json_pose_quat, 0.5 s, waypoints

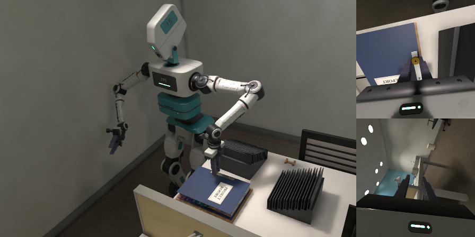R 523 -155 849, 80 60 0, 4 -5 -100, 40. L 286 473 821, 1 0 -100, -99 -11 -1, 25. Base. Camera 1268 1259 1891, -60 -63 -50, -68 73 -11
{"right": {"position": [0.523, -0.155, 0.849], "rotation": [0.621, -0.643, 0.297, -0.337], "gripper": 0.040}, "left": {"position": [0.286, 0.473, 0.821], "rotation": [0.003, -0.744, 0.668, -0.002], "gripper": 0.025}, "base": [0.000, 0.000, 0.000]}

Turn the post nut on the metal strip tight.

{"right": {"position": [0.523, -0.156, 0.849], "rotation": [0.621, -0.642, 0.299, -0.336]}, "left": {"position": [0.285, 0.472, 0.821], "rotation": [0.000, -0.286, 0.958, 0.002], "gripper": 0.020}}
